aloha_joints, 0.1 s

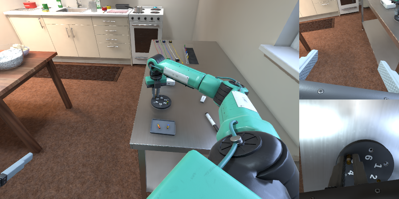R joints 47 64 -42 79 -109 94 39, 590 -581 40, 0 -1 -100, -53 -85 1, 14. L joints 30 23 -23 133 -132 74 -14, 535 53 233, 58 -72 -38, -82 -50 -29, 110. Torso joints 585. Camera 115 -62 586, 55 -54 -64, -70 -71 0
[0.521, 0.408, -0.402, 2.317, -2.302, 1.285, -0.247, 1.00, 0.826, 1.117, -0.737, 1.380, -1.903, 1.645, 0.680, 0.12, 0.585]

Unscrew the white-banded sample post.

[0.521, 0.408, -0.402, 2.317, -2.302, 1.285, -0.247, 1.00, 0.807, 1.107, -0.702, 1.382, -1.925, 1.661, 1.166, 0.12, 0.585]
